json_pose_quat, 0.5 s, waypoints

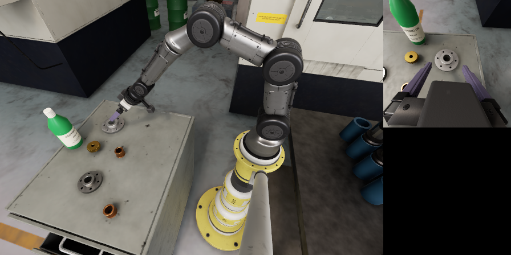R 579 100 875, 67 12 -73, 17 -99 0, 80. Camera 38 432 1404, 32 -58 -75, -88 -48 0
{"arm": {"position": [0.579, 0.100, 0.875], "rotation": [0.031, -0.926, -0.081, -0.367], "gripper": 0.080}}

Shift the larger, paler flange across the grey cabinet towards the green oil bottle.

{"done": true}
